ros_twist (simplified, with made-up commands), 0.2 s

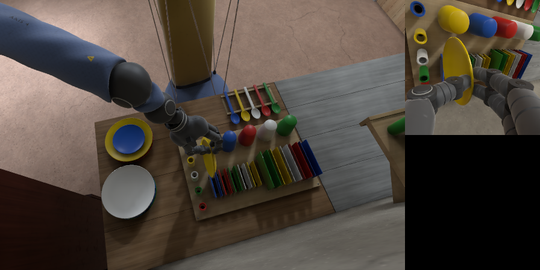R 756 -200 235, 22 45 -87, -4 89 45, 0, tips 0 -12 176, 15 8 177, -15 9 177. Base. Camera 983 -315 927, -37 14 -92, 33 94 1

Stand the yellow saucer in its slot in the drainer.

twist: {linear: {x: 0.006, y: 0.271, z: 0.073}, angular: {x: 0.33, y: -0.12, z: 0.03}}
gripper: {position: 0.001}
thumb: {thumb_x: 0.000, thumb_y: 0.000, thumb_z: 0.000}
index: {index_x: 0.000, index_y: 0.000, index_z: 0.000}
middle: {middle_x: 0.000, middle_y: 0.000, middle_z: 0.000}
cmd_vel: {linear: {x: 0.000, y: 0.000}, angular: {z: 0.00}}
